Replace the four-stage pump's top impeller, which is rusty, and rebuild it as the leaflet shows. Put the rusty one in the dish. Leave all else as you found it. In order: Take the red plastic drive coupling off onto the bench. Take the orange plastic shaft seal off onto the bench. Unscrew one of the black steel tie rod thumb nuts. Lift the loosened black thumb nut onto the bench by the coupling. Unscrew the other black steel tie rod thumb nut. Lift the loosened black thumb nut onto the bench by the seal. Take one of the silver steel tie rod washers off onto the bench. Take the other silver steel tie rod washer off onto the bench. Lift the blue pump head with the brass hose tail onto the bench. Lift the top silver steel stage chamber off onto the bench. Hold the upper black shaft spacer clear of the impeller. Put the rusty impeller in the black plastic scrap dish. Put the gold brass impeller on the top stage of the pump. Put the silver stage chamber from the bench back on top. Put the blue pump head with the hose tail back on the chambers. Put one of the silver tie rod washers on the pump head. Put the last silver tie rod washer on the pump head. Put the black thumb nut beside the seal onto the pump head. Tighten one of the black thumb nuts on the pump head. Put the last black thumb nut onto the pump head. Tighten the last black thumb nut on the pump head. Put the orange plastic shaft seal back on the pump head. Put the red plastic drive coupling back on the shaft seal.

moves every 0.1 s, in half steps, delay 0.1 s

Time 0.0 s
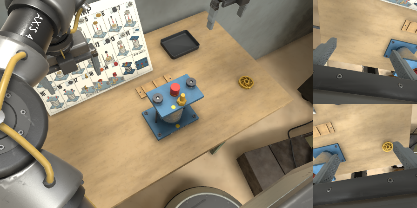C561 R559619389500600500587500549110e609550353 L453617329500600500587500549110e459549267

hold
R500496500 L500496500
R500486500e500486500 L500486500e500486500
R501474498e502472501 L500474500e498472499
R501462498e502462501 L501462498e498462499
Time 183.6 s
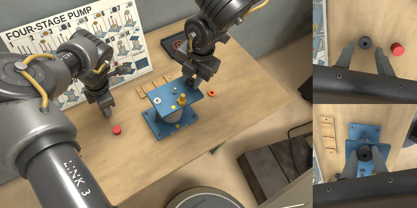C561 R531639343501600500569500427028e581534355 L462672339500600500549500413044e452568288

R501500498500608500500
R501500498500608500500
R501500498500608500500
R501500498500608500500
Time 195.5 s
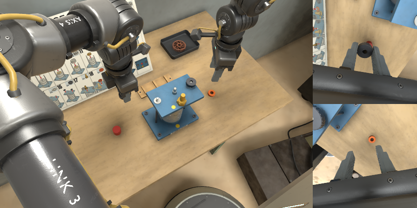C561 R553645357500600500498500600044e605547369 L483641334500600501550501413029e453548286

R531586519500448500500e514550512 L579438484
R521584515500454500500 L582446483
R513572509502464501500 L575464483
R507560505502474501500 L563486485
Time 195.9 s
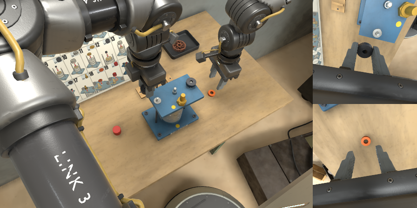C561 R559665360500600500459500591044e608561372 L502628330500600501550501413029e461538289

R503546502502482501500 L536514490
R502532501500488500500 L511532498e505518511
R498518499 L499532502e504514508
L498524499e501514506
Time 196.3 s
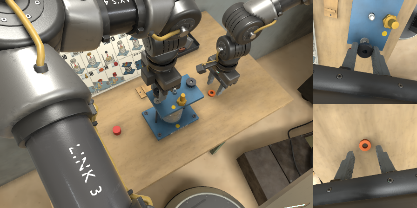C561 R560672361500600499450500587044e607566372 L506632329500600500550500413029e463540291

L499512497
hold
hold
hold
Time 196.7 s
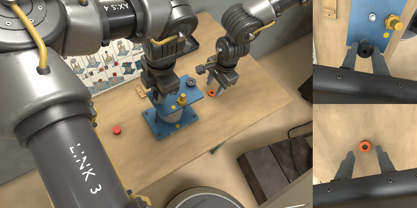C561 R559672361500600500451500587044e607566372 L506634329500600500550500413029e463542292

hold
L500502500
L500504500
L500506500
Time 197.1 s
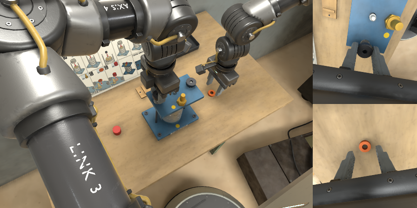C561 R559672361500600500451500587044e607566372 L506635329500600500550500413029e463542292

L500506500
L501508498
L501508498
L500508500
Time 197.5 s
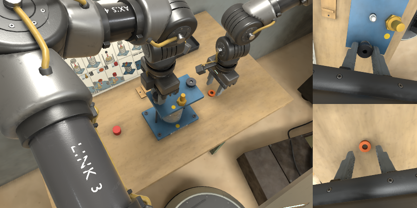C561 R559672361500600500451500587044e607566372 L506636329500600500550500413029e463543292

L500508500
hold
hold
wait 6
L500500500500546500500
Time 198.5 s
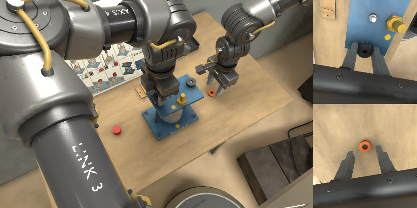C561 R559672361500600500451500587044e607566372 L506638329500600500550500413029e463545293

L500500500500592500500
L500500500500608500500
L500500500500608500500e513476499
L499500502500610500500
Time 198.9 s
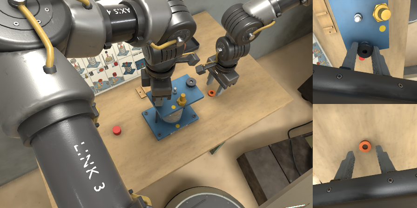C561 R559672361500600500451500587044e607566372 L506638329500600500499500400029e464543292

L499500502500608500500
L499500502500610500500
L499500502500610500500e514476500
L499500502500610500500
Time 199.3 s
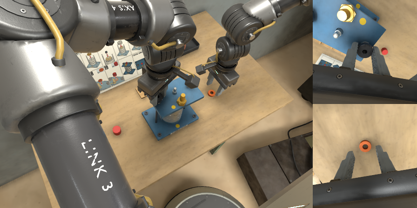C561 R559672360500600500451500587044e607566372 L506638329500600500420500440029e467537292

L499500502502610501500
L499500502502610501500
L499500502500610500500e519478501
L501500503500608500500
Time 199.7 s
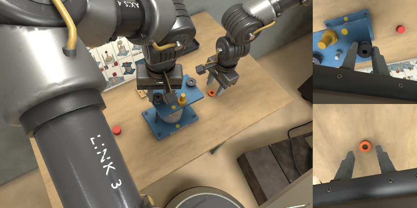C561 R559672361500600500451500587044e607566372 L506638329500600500401500517029e470532292

L501500503500610500500
L501500503500610500500
L501500503500610500500e504498501
L502500501500610500500
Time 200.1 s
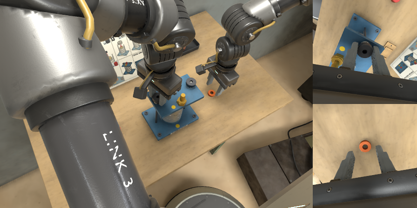C561 R559672361500600500451500587044e607566372 L506638329500600500445500584029e473530292

L502500501500608500500e500502500
L502500501500610500500
L502500501500610500500
L502500501500610500500
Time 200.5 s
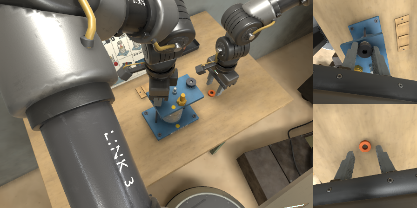C561 R559672361500600500451500587044e607566372 L506638329500600500512500599029e473529292

L502500501500602500500
L502500501500564500500
L502500501500524500500
hold
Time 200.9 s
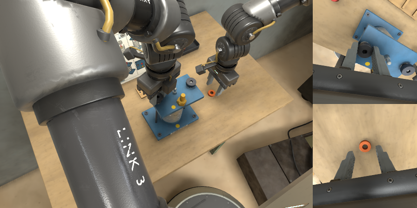C561 R559672361500600500451500587044e607566372 L506638329500600500572500569029e476527292

hold
L502500501500500500515
L502500501500500500508
hold
hold
